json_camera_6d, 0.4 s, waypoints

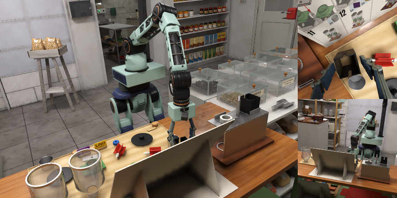R 141 183 978, 7 91 40, -96 18 -23, 76. Base. Camera 647, -8 -91 -41
{"arm": {"position": [0.141, 0.183, 0.978], "rotation": [0.278, 0.368, -0.887, -0.958, 0.177, -0.227], "gripper": 0.076}, "base": [0.000, 0.000, 0.000]}

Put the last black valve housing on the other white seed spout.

{"arm": {"position": [0.141, 0.182, 0.979], "rotation": [0.278, 0.366, -0.888, -0.958, 0.177, -0.227], "gripper": 0.036}, "base": [0.000, 0.000, 0.000]}
